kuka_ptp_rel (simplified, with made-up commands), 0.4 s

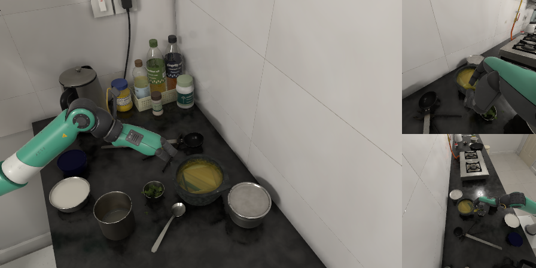R joints 4 11 112 -17 -76 64, 721 -76 152, 49 24 -84, 50 -87 4, 1, tips 24 43 134, 27 75 135, 9 54 91. Camera 517 -720 848, 34 65 -69, 89 -45 1

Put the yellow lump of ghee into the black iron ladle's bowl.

PTP_REL {A1 -7.32, A2 5.28, A3 -11.64, A4 -6.65, A5 4.83, A6 13.29}
GRIP(0.0)
